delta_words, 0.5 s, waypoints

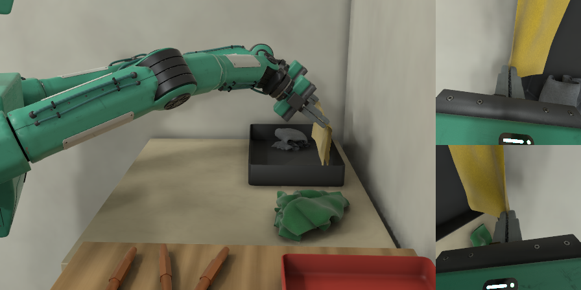R 264 320 1298, 77 64 -5, 63 -77 -5, 2. L 285 315 1558, 77 64 -5, -63 77 6, 2. Base. Camera 1290, 0 28 96, 100 1 0

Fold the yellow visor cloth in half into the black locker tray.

R left 2 down 5 tipaway 0 open 2 L left 2 down 5 open 3 B500500500
